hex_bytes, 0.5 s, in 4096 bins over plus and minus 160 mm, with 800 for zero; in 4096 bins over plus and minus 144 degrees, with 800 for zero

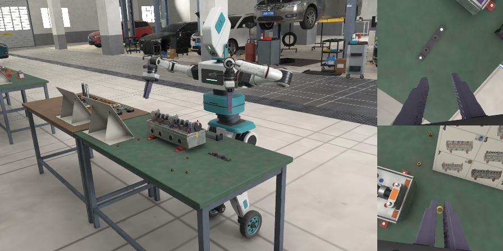R -328 509 2317, -28 91 -32, -76 0 66, 12. L 204 491 1793, 0 100 -1, 7 1 100, 44. Base. Camera 763, -1 30 95, 100 5 0

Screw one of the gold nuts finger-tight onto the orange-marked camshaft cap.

7DE39D86F8A28026A7FF2800800800800800800A88805801800
